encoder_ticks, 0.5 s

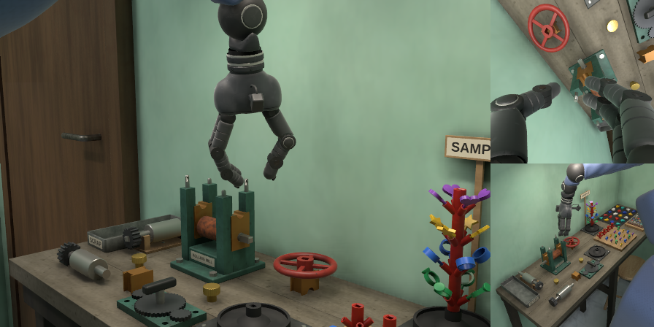R joints 129 33 -111 113 -68 22 16, 726 -80 1017, 17 16 -97, -90 43 -9, 37, tips 0 -30 176, 15 29 178, -15 29 178. Torso joints 499. Camera 226 -844 1172, 53 83 -15, 84 -54 -1
3518,2428,788,3329,1279,2303,2235,37,0,-30,176,15,29,178,-15,29,178,499

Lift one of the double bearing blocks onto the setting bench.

3539,2350,759,3269,1244,2403,2642,38,0,-31,176,15,30,178,-15,30,178,499
